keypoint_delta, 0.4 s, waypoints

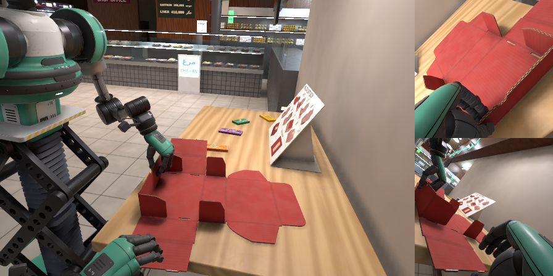R -118 442 380, 42 74 53, 47 -68 57, 36, tips 15 21 124, 21 73 126, 4 72 125, -12 73 122, -27 75 110. L -151 439 737, -18 98 5, -95 -19 26, 0, tips 18 -38 123, 21 -51 124, 4 -49 123, -12 -46 120, -28 -50 109. Base. Camera 487, 2 39 92, 100 -4 0

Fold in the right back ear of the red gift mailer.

R502503501496505496501499501t500500500i500500500m500500500l500500500 L500507499497498502497499502t502471486i499515493m500505498r500501500l500499500
